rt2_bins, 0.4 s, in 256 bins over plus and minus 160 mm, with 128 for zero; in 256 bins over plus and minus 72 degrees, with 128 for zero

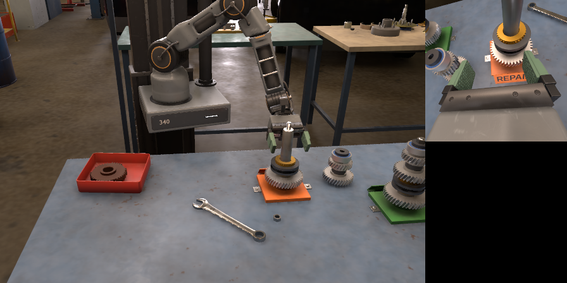R 479 283 100, 90 -17 -40, -18 -98 1, 94. Base. Camera 1355 -216 636, -85 25 -47, 28 96 0

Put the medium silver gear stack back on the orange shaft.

0 122 196 115 128 126 129 0 128 128 128
